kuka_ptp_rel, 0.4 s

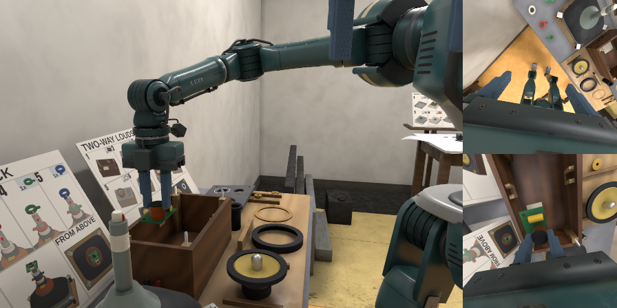R joints 83 46 -98 76 -91 77 -22, 538 -299 176, -1 1 -100, -80 60 1, 30. L joints 111 34 -84 104 -68 102 -107, 401 113 444, 0 0 -100, 0 -100 0, 110. Torso joints 488. Base. Camera 630 328 417, -36 -90 -23, -93 38 -1

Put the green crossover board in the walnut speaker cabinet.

R: PTP_REL {A1 -3.27, A2 -2.04, A3 -1.11, A4 -2.96, A5 -1.59, A6 -3.98, A7 0.36}
R: GRIP(0.0)
L: PTP_REL {A1 -0.11, A2 0.04, A3 -0.06, A4 0.10, A5 -0.10, A6 -0.11, A7 0.01}
SET_torso({t1 1.1})
